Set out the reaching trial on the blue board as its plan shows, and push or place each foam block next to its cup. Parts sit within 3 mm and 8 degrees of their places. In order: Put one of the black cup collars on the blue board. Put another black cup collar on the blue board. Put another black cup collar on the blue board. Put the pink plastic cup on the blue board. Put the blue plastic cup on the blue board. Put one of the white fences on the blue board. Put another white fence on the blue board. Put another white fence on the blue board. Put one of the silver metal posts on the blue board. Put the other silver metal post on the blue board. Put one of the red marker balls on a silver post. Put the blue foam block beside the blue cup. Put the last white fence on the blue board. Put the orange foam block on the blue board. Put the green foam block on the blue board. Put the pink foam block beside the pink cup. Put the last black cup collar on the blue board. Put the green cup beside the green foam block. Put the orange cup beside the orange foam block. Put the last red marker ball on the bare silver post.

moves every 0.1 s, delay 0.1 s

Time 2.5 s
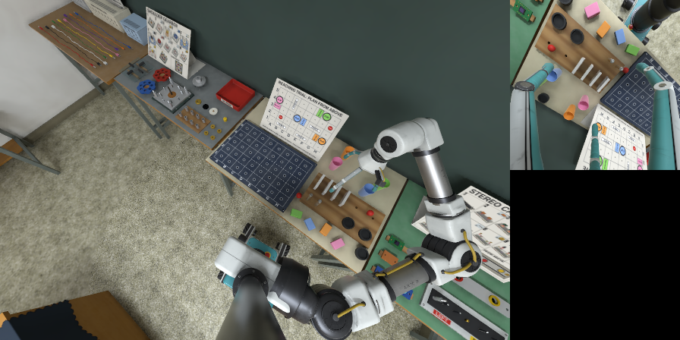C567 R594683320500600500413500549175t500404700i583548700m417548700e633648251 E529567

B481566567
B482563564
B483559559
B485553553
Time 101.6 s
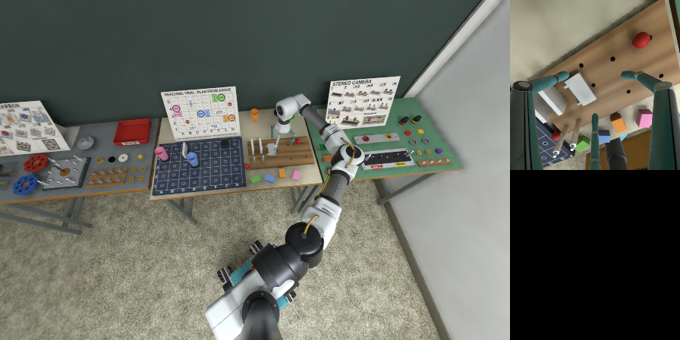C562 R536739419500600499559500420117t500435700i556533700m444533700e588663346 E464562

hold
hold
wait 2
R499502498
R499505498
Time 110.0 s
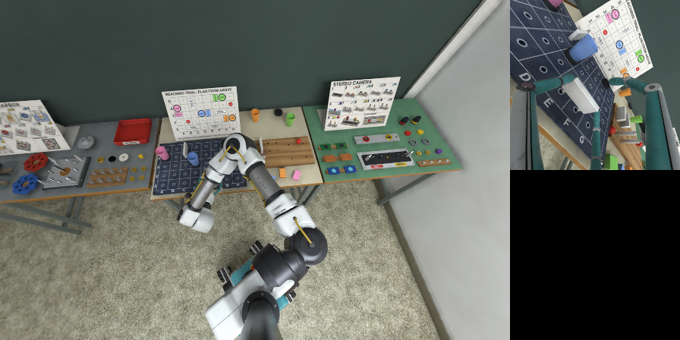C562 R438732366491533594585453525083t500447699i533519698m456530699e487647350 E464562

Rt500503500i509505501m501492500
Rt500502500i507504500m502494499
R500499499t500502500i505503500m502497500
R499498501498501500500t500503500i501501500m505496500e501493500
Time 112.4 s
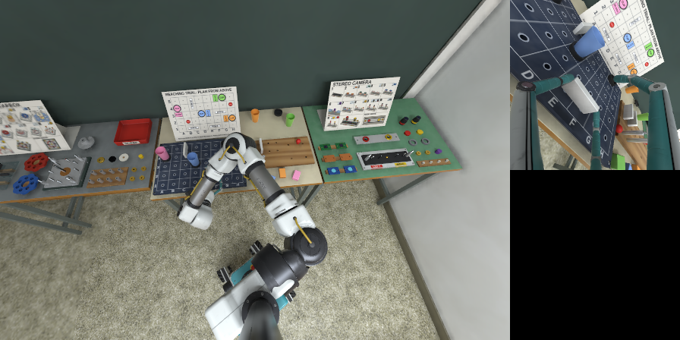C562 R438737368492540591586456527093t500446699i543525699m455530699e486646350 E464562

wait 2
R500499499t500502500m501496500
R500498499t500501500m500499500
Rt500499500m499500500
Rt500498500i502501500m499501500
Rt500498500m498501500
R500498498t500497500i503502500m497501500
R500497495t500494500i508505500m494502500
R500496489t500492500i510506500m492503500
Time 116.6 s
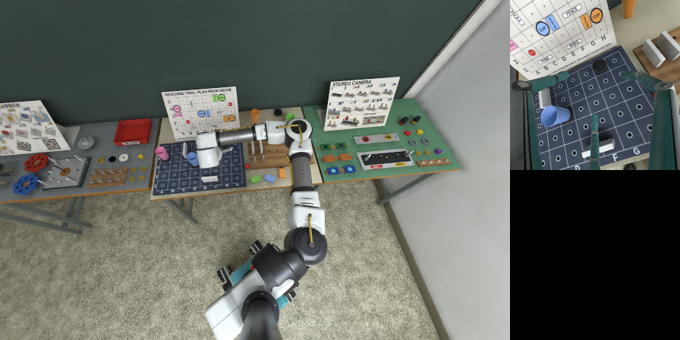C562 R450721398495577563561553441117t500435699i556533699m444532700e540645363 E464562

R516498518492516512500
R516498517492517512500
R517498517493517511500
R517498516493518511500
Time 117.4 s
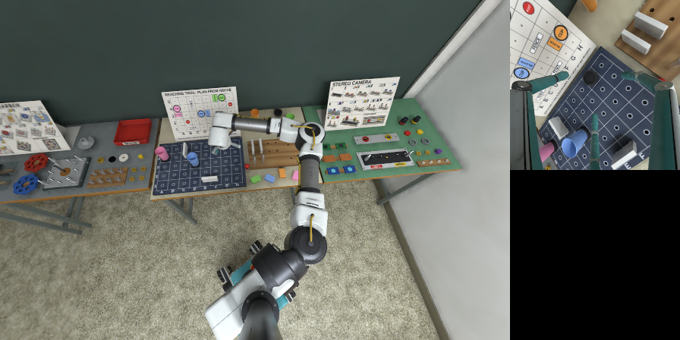C562 R461721409496586551519551416117t500435699i556533699m444532700e552649362 E464562

R519498514493519509500
R520498514493519509500
R520498513493519509500
R521498513492520509500
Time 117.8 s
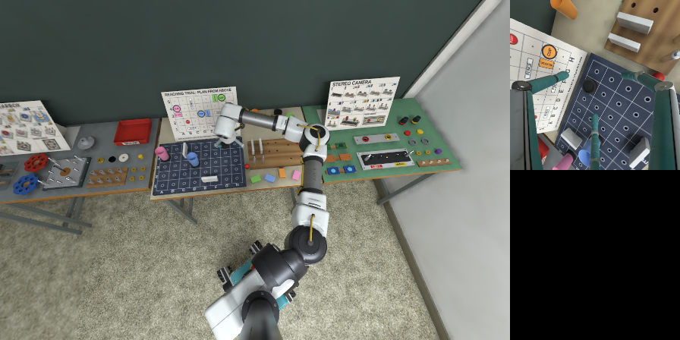C562 R467721414496590544496544410117t500435699i556533699m444532700e556651361 E464562

R522497513492520508500
R522498512492520508500
R523498511493521507500
R523498510493521507500
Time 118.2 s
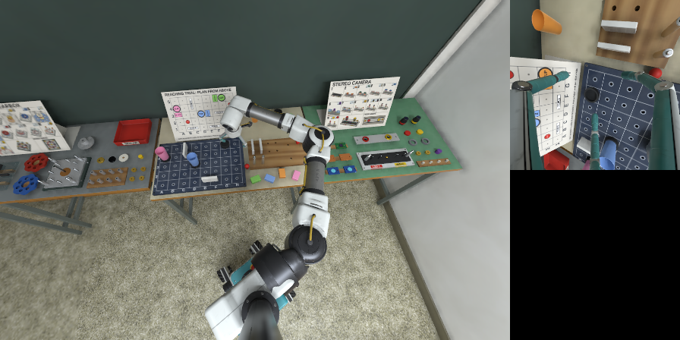C562 R474721418497593537472535410117t500435699i556533699m444532700e560652360 E464562

R523498509493521506500
R524498509492521506500
R524498508492522506500
R525498507492522505500
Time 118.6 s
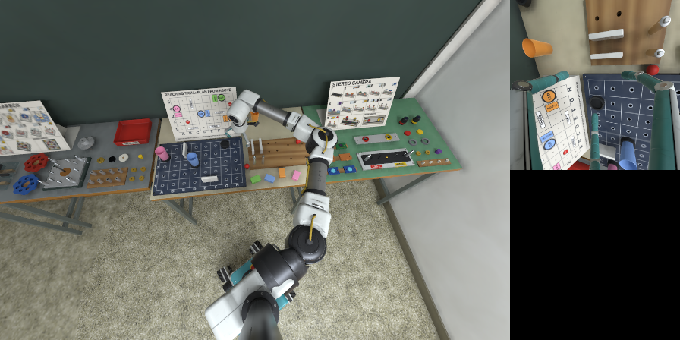C562 R481721421497595530449525417117t500435699i556533699m444532700e563653359 E464562

R525498505492522505500
R525498505493522504500
R526499504493523504500
R526499503493523503500
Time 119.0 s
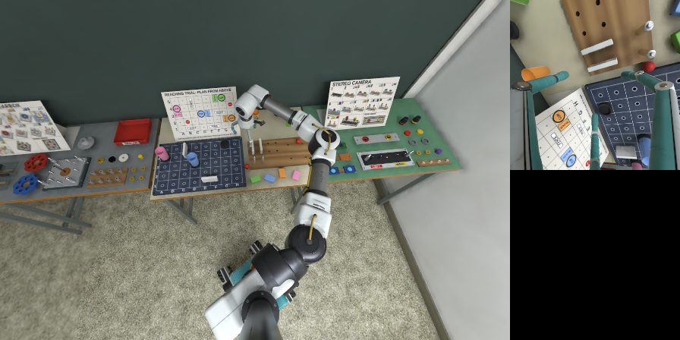C562 R489721423498598522429514431117t500435699i556533699m444532700e566654358 E464562

R526501501492523503500
R526502500492523503500e507500498
R526504499492523502500
R525506498493523502500
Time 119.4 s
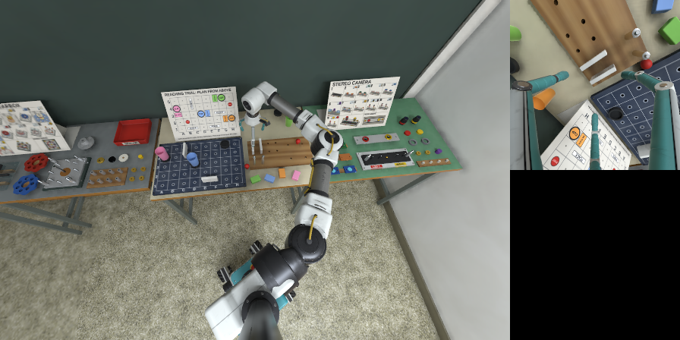C562 R498721423499599513413506450117t500435699i556533699m444532700e568654358 E464562

R521509497493523501500
R518514496493522501500
R514516497493520500500
R509517498494517500500
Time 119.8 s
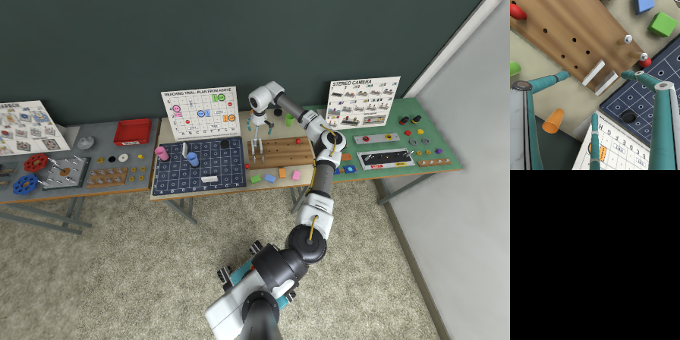C562 R505724422500600506404501474117t500435699i556533699m444532700e570654357 E464562

R504519498496512500500
R501520498498507500500
R500518499
R500514498
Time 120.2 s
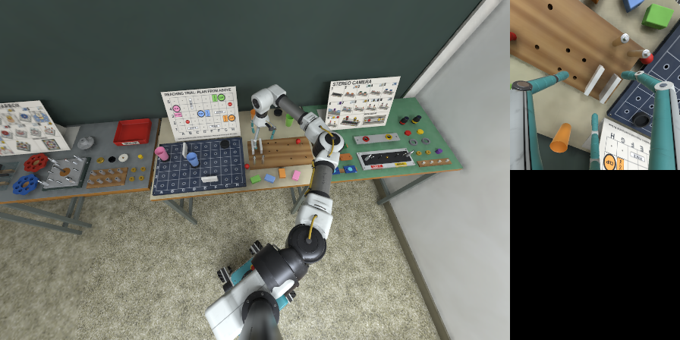C562 R508731422500600500401500489117t500435699i556533699m444532700e570657357 E464562

R500508499
hold
hold
hold
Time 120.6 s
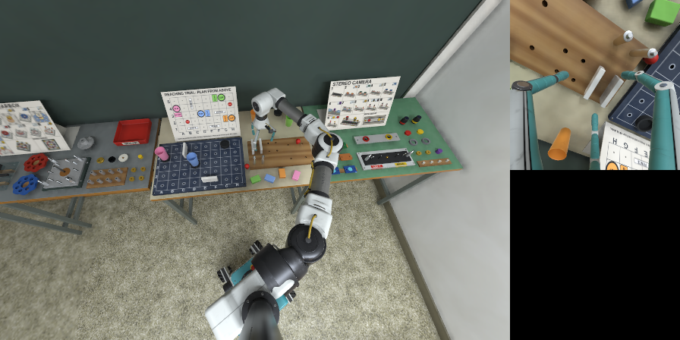C562 R508735422500600500401500490117t500435699i556533699m444532700e569658357 E464562

hold
R500502498t500506500i495497500m505498500
R500505497t500511500i490494500m510495500
R500512497t500512500i489493500m510494500
R500516497t500512500i489494500m510494500
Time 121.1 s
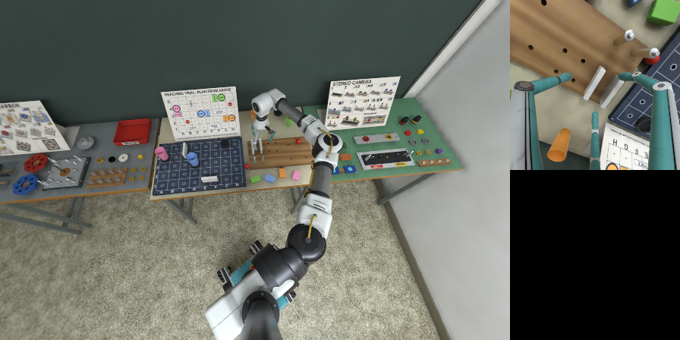C562 R508736422500600500401500490100t500444699i549528699m451529700e569659357 E464562

R500519498t500512500i489494500m510494500
R499517499t500512500i489494500m510494500
R500514498t500512500i490494500m510494500
R500509498t500512500i490494500m510494500
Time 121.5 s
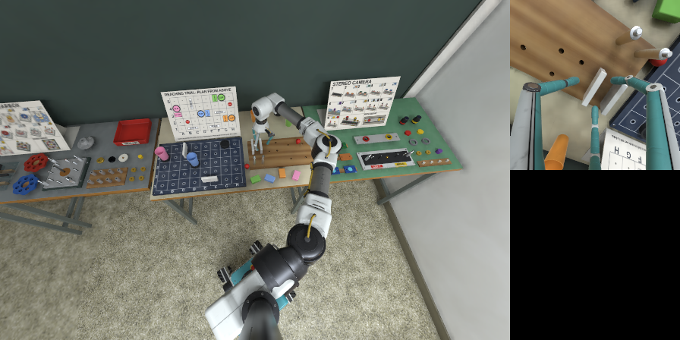C562 R508742422500600500401500490069t500459699i535520699m463521700e569661357 E464562

Rt500512500i490494500m510494500
R500501499t500512500i490494500m511494500
Rt500505500i496497500m509495500
Rt500504500i496498500m505498500
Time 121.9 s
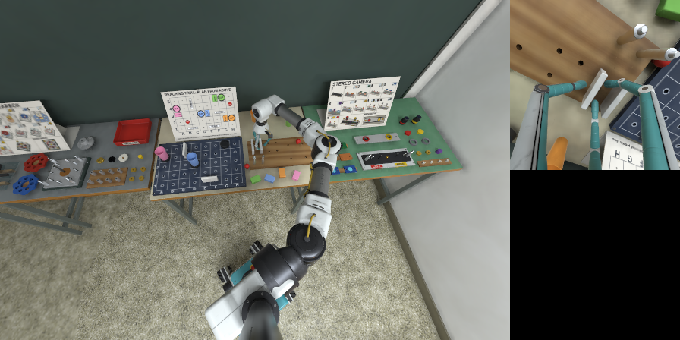C562 R508744422500600500401500490039t500475700i522513699m477513700e569662357 E464562

Rm502499499
Rt500508498i492495498m507496498
Rt500504500i497498500m505497500
Rt500504501i494496501m508495501
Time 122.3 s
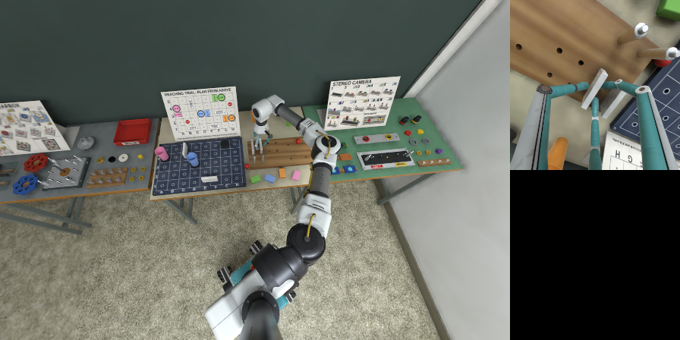C562 R508744422500600500401500490025t500481698i517510698m483510698e569662357 E464562

Rt500502501i498499501m502499501
Rt500505500i496498500m504498500
Rt500507498i492496497m508495497
Rt500519493i477486490m523486490
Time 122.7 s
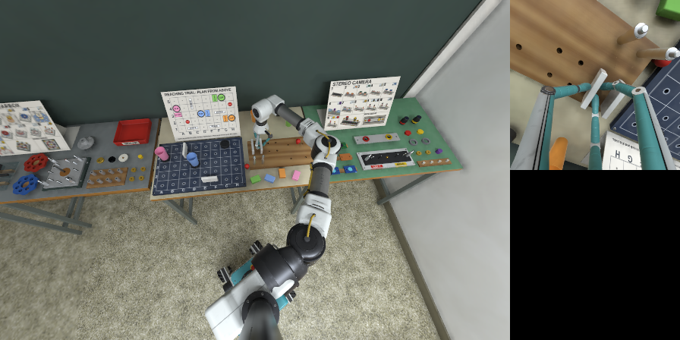C562 R508744422500600500401500490018t500485700i513508699m488508700e569662357 E464562

Rt500529487i466479482m534479481
Rt500527488i473481485m528481484
R499496498t500523490i479484488m522483487
R499493498t500520492i482485490m519484489
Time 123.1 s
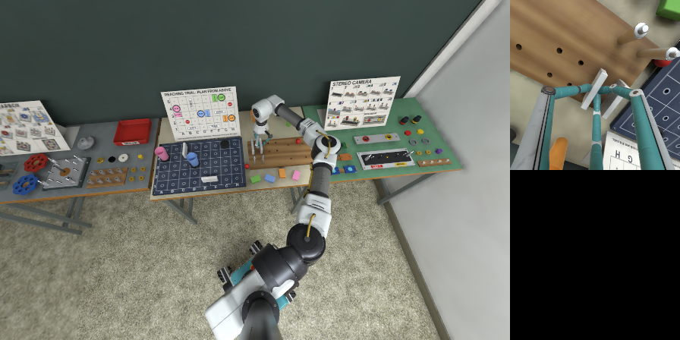C562 R508744422500600500401500490006t500487698i504507697m496507697e569662357 E464562

R499488498t500519493i483485491m518484490
R500484498
R500478499i483486491m518485490
R500471499
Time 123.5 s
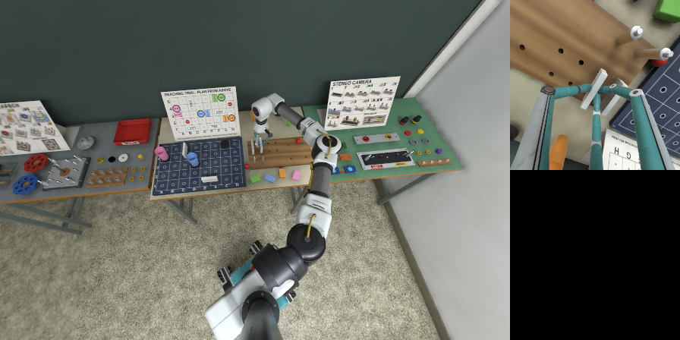C562 R508741422500600500401500490007t500487698i505507697m496507697e569661357 E464562

R500465498
R500461498t500519493
R500462498
R500466498
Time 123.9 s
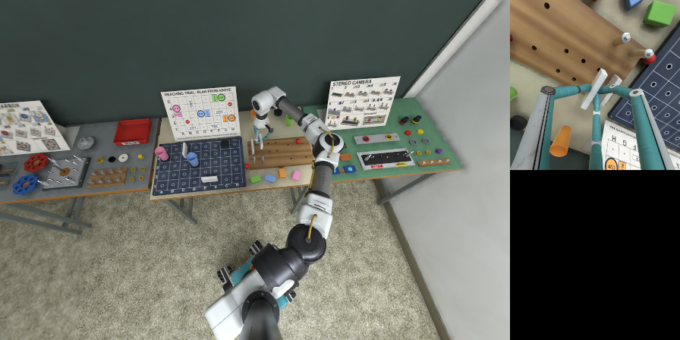C562 R508731422500600500401500490007t500487698i505507697m496507697e570658357 E464562

R499473499
R499480498500500499500
R499487498
hold
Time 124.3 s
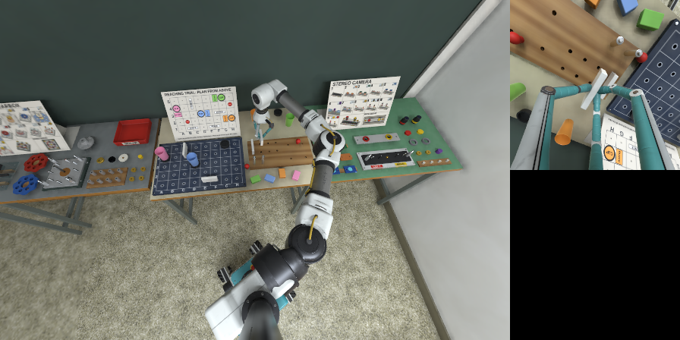C562 R508723422500600500401500490007t500487698i505507697m496507697e570655357 E464562

hold
hold
hold
B502503500
R500498499 B507510500
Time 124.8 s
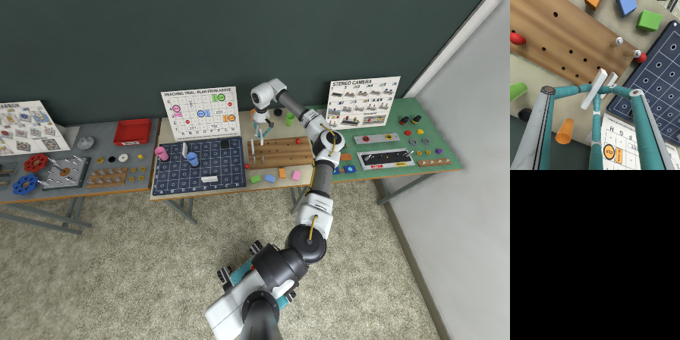C562 R508722422500600500401500490007t500487698i505507697m496507697e569654357 E464562

B514522500
B521533501
B527543501
B531550501
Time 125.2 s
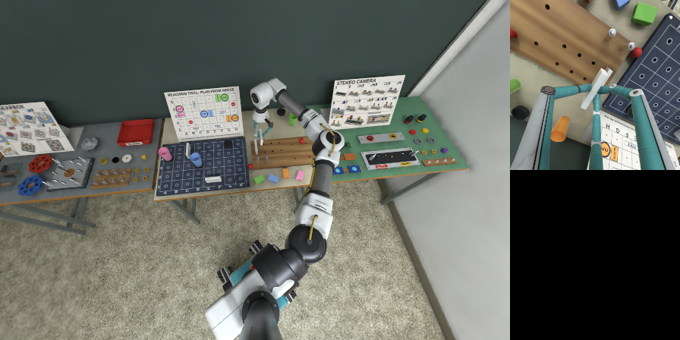C562 R505722420500600500401500490007t500487698i505507697m496507697e565654355 E464562

B534555501
B535555501
B535553501
B532549501
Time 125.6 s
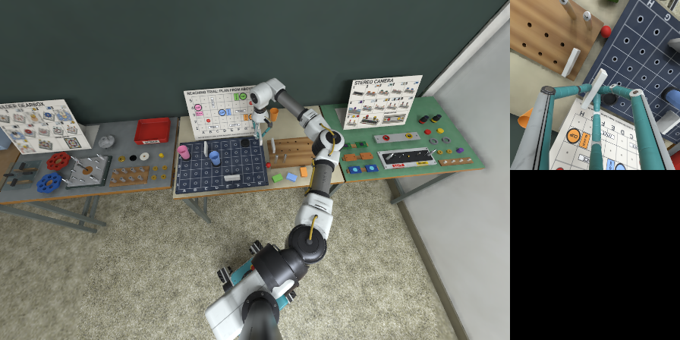C562 R506721421501600500401501490007t500487698i505507697m496507697e568654356 E464562

B528542501
B522534500
B515524500
B507512500
